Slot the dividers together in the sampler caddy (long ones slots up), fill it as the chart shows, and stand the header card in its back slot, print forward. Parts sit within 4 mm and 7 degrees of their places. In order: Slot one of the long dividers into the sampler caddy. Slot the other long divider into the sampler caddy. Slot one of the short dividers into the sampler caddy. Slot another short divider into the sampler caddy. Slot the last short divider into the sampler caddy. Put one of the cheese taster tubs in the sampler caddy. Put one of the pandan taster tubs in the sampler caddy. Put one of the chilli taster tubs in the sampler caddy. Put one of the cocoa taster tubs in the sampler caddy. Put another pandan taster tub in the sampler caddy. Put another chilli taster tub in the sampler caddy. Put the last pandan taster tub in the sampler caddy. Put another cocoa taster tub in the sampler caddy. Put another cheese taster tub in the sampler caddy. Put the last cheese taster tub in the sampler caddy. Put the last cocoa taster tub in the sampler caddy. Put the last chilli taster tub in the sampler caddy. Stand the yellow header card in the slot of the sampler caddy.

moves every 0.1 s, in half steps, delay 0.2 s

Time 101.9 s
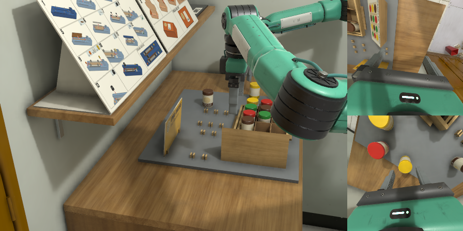C526 R582656645500600500413500451059e674585659 L539613496500600500473500404110e555571404

hold
hold
R501508497
R502520495
R502532495
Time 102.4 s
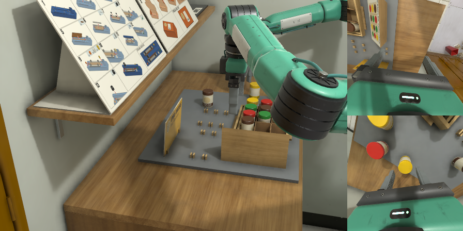C526 R582656645500600500413500451059e674585659 L539613495500600500473500404110e555571404

R501536497e487498499
R501528497e487500499
R499514498e487500499
R501506497
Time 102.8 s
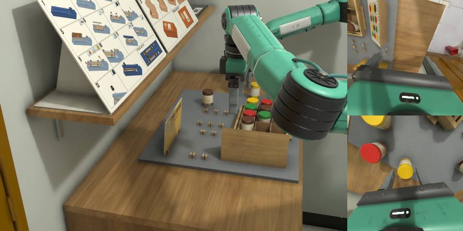C526 R582664645500600500413500451059e672586659 L539613495500600500473500404110e555571404

hold
hold
R501496497500500500480
hold
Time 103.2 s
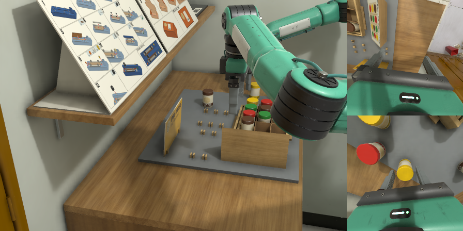C526 R582665645500600500413500451059e672586659 L539613495500600500473500404110e555571404

hold
R504498499500500500496
R503494497
R503478490
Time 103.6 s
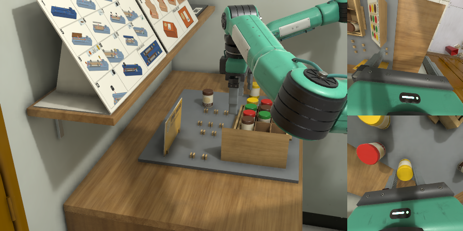C526 R582665645500600500413500451042e672586659 L539613495500600500473500404110e555571404

R505460479
R510448453
R516442425
R518446409
